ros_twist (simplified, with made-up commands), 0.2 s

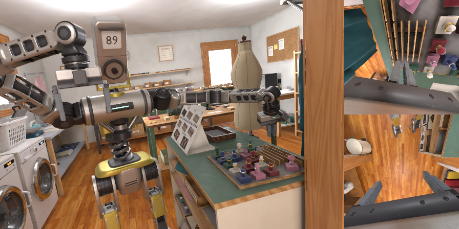R 378 -142 385, 0 0 -100, 0 100 0, 110. L 339 644 132, -23 25 -94, -48 -87 -11, 11. Base. Camera 991 -157 447, -90 41 -17, 43 90 -12

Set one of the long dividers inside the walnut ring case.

right_twist: {linear: {x: 0.000, y: 0.000, z: 0.000}, angular: {x: 0.00, y: 0.00, z: 0.00}}
right_gripper: {position: 0.110}
left_twist: {linear: {x: 0.003, y: 0.071, z: -0.035}, angular: {x: 0.06, y: 0.01, z: 0.63}}
left_gripper: {position: 0.011}
cmd_vel: {linear: {x: 0.000, y: 0.000}, angular: {z: 0.00}}
